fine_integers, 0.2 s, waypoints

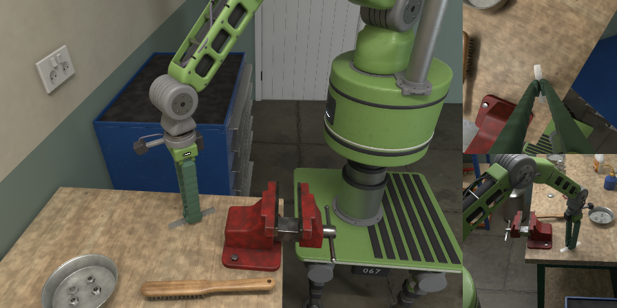R 575 462 22, 0 0 -100, 55 -84 0, 0. Camera 365 1062 646, 13 -80 -58, -99 -13 -5
57471,46199,2164,-30074,-9000,-7,0

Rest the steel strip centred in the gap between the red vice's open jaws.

59312,44976,1664,-29372,-11077,-4,0
